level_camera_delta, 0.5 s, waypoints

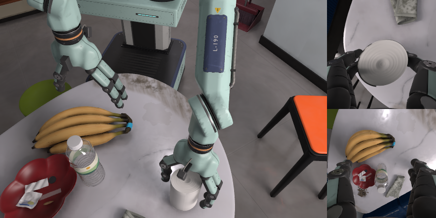R -205 499 453, 0 100 0, 97 0 -25, 152, tips 0 -92 177, 15 90 178, -15 90 178. L 60 676 252, -12 97 -21, -87 0 50, 102, tips 0 65 177, 15 -59 178, -15 -59 178. Camera 1228, -1 79 62, 100 1 0

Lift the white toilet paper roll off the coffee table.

R500500500 L508429515500500500516t500506500i500490500m500491500
